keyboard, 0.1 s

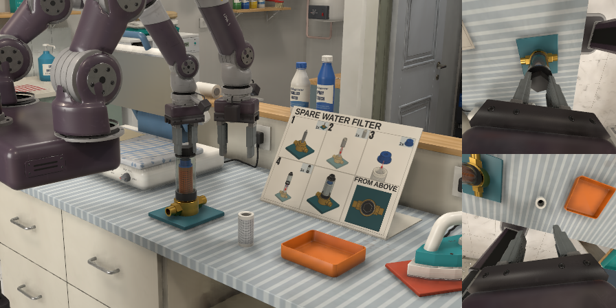R 14 393 1414, 1 100 0, 95 -1 -30, 56. L -122 445 1622, 0 100 0, -87 0 -49, 32. Base. Camera 641, 0 27 96, 100 0 0

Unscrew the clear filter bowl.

L> q11 x10
